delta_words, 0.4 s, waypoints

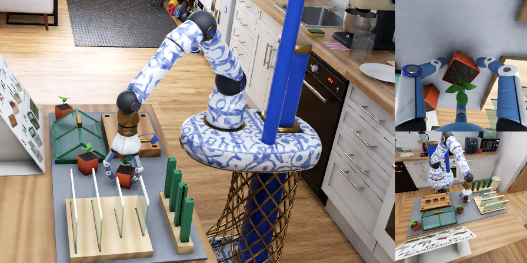R -121 950 1479, 1 100 0, -17 0 -98, 65, tips 0 -41 147, 35 20 147, -35 20 147. Base. Camera 1873, 5 46 88, 99 -12 0

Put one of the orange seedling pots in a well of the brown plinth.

R right 0 close 13t500509500i497498500m505497500 B500500500
